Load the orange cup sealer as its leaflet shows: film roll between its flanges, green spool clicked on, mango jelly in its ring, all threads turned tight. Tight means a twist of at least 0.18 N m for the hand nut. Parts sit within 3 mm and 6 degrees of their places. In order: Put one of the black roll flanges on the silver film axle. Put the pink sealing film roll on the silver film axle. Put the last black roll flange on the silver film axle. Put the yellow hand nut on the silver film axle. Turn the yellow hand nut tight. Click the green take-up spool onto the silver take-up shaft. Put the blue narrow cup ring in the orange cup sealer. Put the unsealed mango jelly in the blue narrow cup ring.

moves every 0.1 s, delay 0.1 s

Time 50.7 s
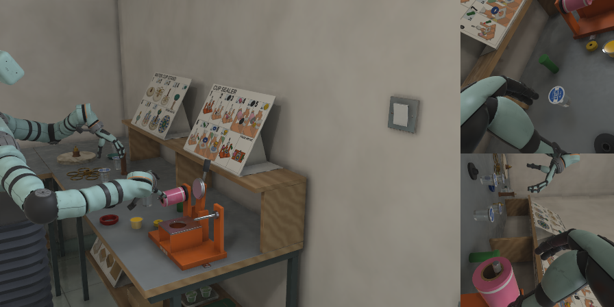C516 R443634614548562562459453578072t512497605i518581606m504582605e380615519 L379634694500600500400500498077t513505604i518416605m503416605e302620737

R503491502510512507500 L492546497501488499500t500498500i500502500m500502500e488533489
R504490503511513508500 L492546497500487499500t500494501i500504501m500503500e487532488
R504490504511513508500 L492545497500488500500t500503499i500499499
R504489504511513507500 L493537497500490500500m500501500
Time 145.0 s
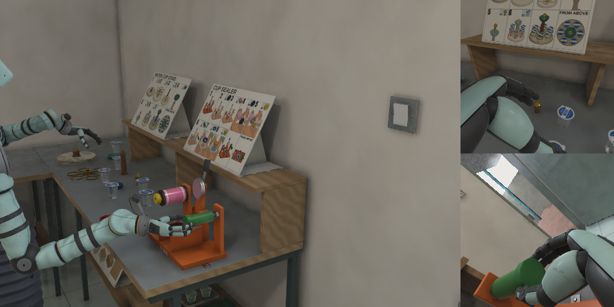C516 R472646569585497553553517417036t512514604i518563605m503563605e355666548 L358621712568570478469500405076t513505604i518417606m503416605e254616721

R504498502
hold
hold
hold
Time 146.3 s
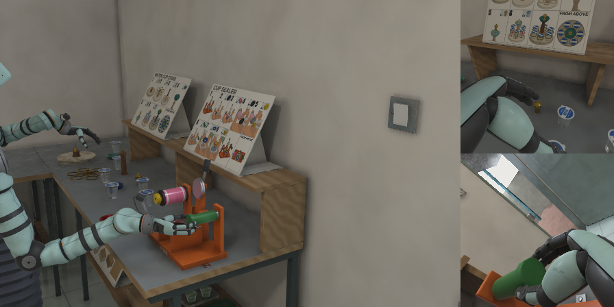C516 R473646570585497553553517417035t512515604i518562605m503563605e356666549 L358621711568570478469500405076t513505604i518417606m503416605e254616720

R495499497e496501493
hold
R495498498
hold
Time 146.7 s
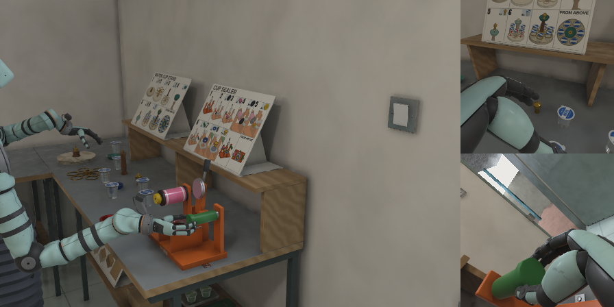C516 R473646570585497553553517417035t513515604i518562605m503563605e355666548 L358621712567570478469500405076t513505604i518417606m503416605e254616721

hold
R497499499t502529491i499480494m500489496
R499499499t501510498i500493499m500496499
Rt500499500i500501500m500501500
R498499499t500499500i500501500
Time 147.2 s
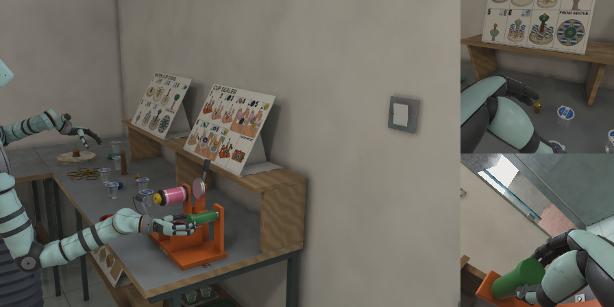C516 R473646569585497553553517417037t513514604i519563605m503563605e355666548 L358621711568570478469500405076t513505604i518417606m503416605e254616720

Rt500499500i500502500m500502500
hold
R497498498t500495500i500504500m500505500
R495498497t500491500i499510500m500509500
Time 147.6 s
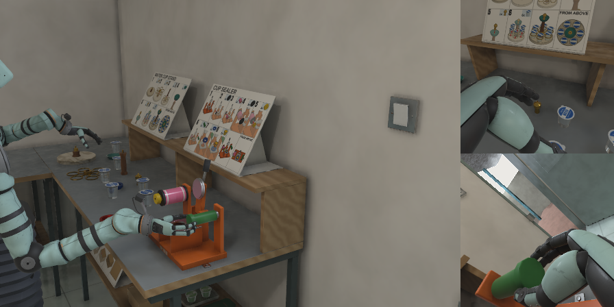C516 R472646569585497553553517417041t513512604i519566605m503566605e355666547 L358621712568570478469500405076t513505604i518417606m503416605e254616720

R491499494t500490500i499511500m500511500
R487500492t500494500i499507500m500506500
R484499490
R484499490
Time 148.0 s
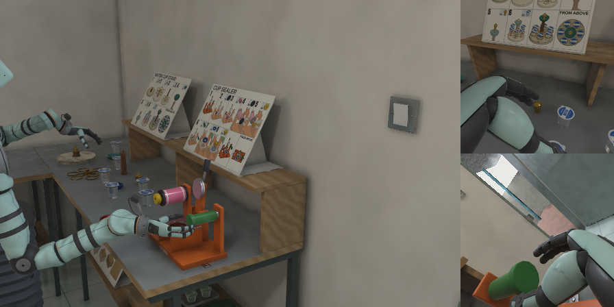C516 R467646566585497553553517417061t512502604i518576606m503576606e350668545 L358621712568570478469500405076t513505604i518417606m503416605e254616720

R487499492
R490499494
R495499496
hold
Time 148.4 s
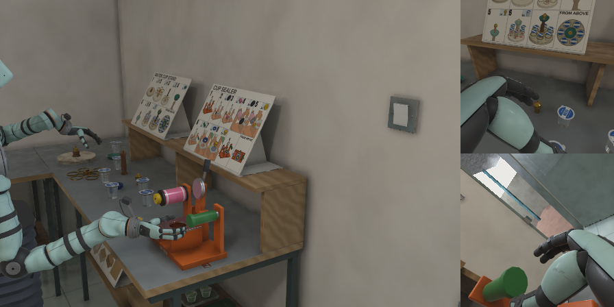C516 R463647564585497553553517417062t512502604i517576606m503576606e346668543 L358621712568570478469500405076t513505604i518417606m503416605e254616720

hold
hold
Li499499500m500501500
Lt500501500i498498500m500512499
Lt500503500i497497499m500532488
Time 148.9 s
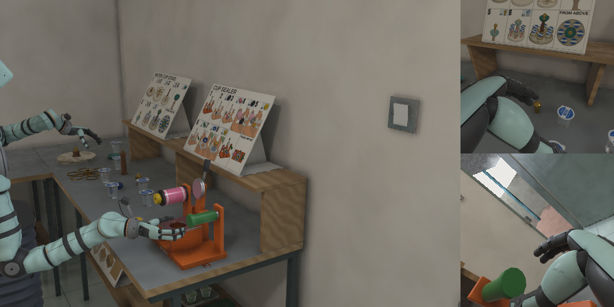C516 R463647563585497553553517417062t512502604i517576606m503576606e346668543 L358621712568570478469500405076t513506604i517415605m503420605e254616720

Lt500504499i496496498m501542469
Lt500504499m502531463
Lm501515474
Lm501504489
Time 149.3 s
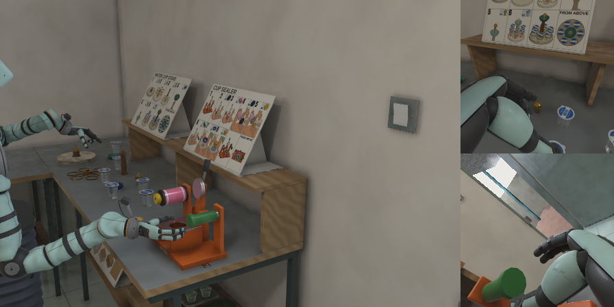C516 R463647563585497553553517417062t512502604i517576606m503576606e346668543 L358621712568570478469500405059t512510603i513415605m505463567e254616721

Lm501502494
Lm500500496
R498497500499499501500e501499494 L500500502500499499500t500499500m500500497
R496494502497498502500e502499489 L502503508500497498500
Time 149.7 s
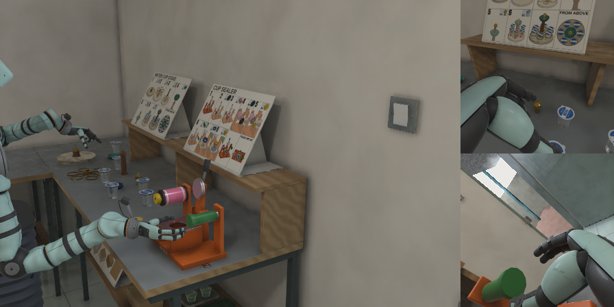C516 R463646564584498554553517417062t512502604i517576606m503576606e346668542 L358621712568570479470500405059t512511603i513415605m505463563e254616720

R492490504494497504500e503498485 L504508517500493497500
R489486507491495507500 L506515527499489495500
R487482510489493509500 L506523533499486494500
R485480511487492510500 L505529535500484495500
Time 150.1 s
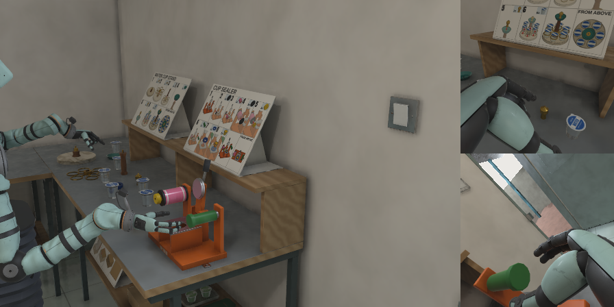C516 R457640568579516560559510420062t512502604i517576606m503576606e349667535 L361630726576565491487501401058t513510603i513414605m505463562e254624717

R484479512487492510500 L502534533500484496500
R485479512487492510500 L499538529500484498500
R485480512487492511500e523493498 L496541525501484500500e505525486
R485479512487492511500 L494544520501485502500e506523486
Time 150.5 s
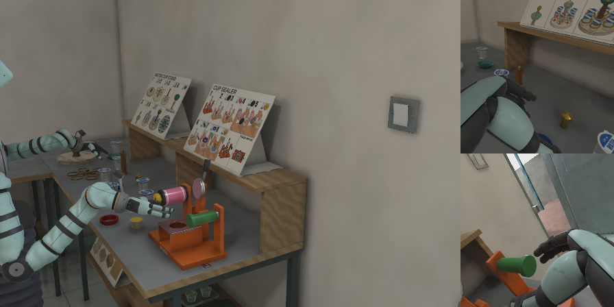C516 R451634573569537562566505425062t512502604i517576606m503576606e356664532 L361646738577563506508501400058t513510603i513414605m505463562e256636711

R485479512487492510500 L493544514500486503500e507523484
R485479512487492510500 L493543508499487504500e508521484
R486480512487492511500 L493536503499490505500e508516487
R487482512488493510500 L494524500499493504500e507514488
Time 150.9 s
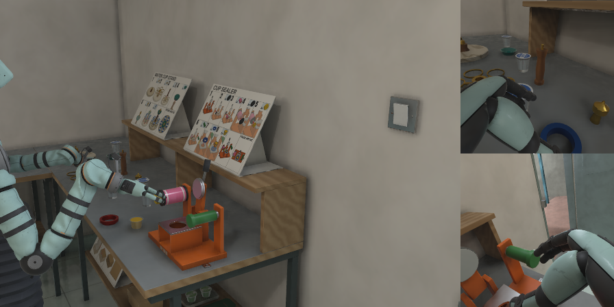C516 R444626578554559560574500433062t512502604i517576606m503576606e368661541 L358665743571568519526500403058t513510603i513414605m505463562e259644705

R489484510490494508500 L497513499499496502500e505512489
R491488506492496506500 L499504499
R495492503495498503500
L499498499
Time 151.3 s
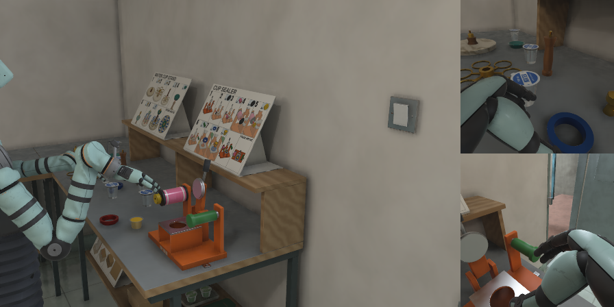C516 R440621581545570555579499438062t512502604i517576606m503576606e374658553 L357669743569569521529500404058t513510603i513414605m505463562e260647702

R499499499500500501500
R499499498
hold
hold
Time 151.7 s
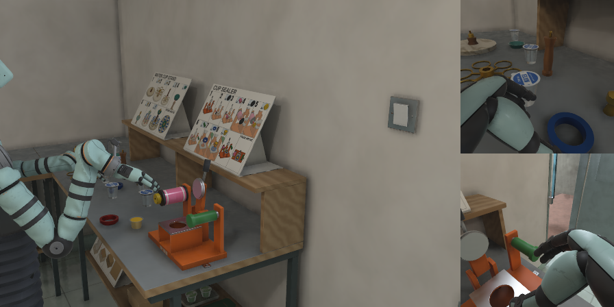C516 R440621581544571555579499438062t512502604i517576606m503576606e374657554 L357668743569569521529500404059t513510603i513413605m505463562e260647702

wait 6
L502501500
L506505501
L510509502
L514513503
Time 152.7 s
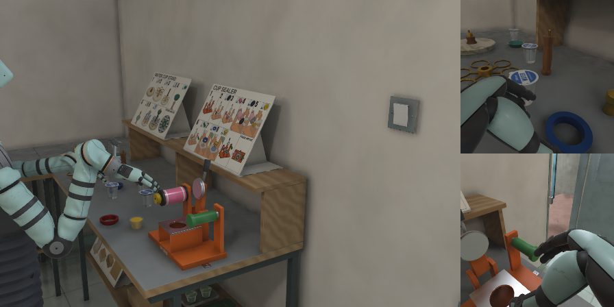C516 R439621581544571555579499438062t512502604i517576606m503576606e374658554 L359671743569569521529500404059t513510603i513413605m505463562e263648702

L516514503
L515514503
L512511502
L508507502
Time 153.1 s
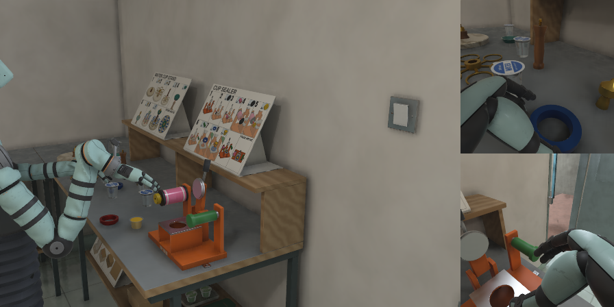C516 R440621581544571555579499438062t512502604i517576606m503576606e374658554 L366678745569569521529500404059t513510603i513413605m505463562e269650701

L505504501
L502502500
hold
hold
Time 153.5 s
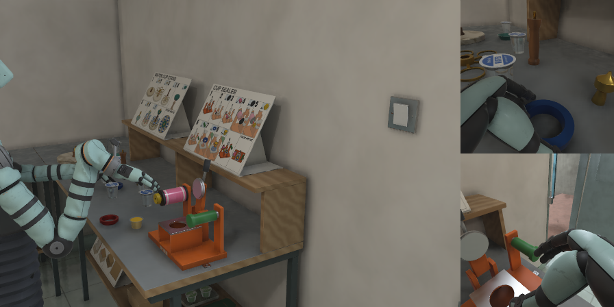C516 R440621581544571555579499438062t512502604i517576606m503576606e374658554 L368680746569569521529500404059t513510603i513413604m505463562e271650701

Lt500493501i499503501
Lt500490501i499505501
Li500505501
Lt500493500i500504500
Lt500499500i500504500
